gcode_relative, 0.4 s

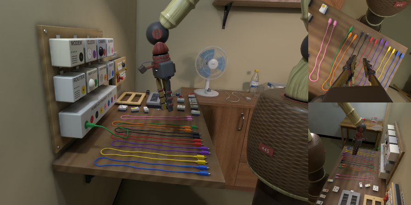R 500 -240 143, -20 5 -98, -2 100 6, 22. Base. Camera 859 451 405, -38 -87 -31, -92 38 4

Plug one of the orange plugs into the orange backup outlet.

G91 G1 X-75.5 Y-38.5 Z-39.7 A0.4 B-0.2 C-24.6 S21.7
